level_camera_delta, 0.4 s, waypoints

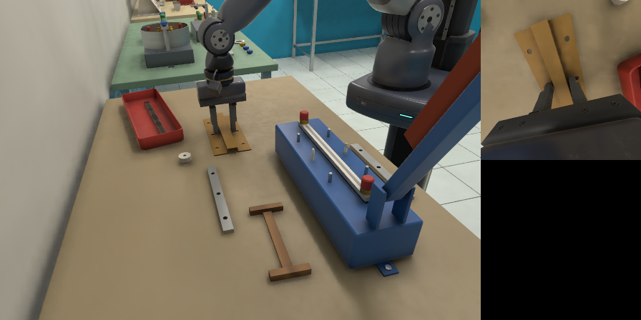R -61 382 754, 0 100 0, -98 0 -22, 34. Base. Camera 399, -3 54 84, 100 5 0

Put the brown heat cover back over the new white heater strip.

R500500500500500500488 B500500500
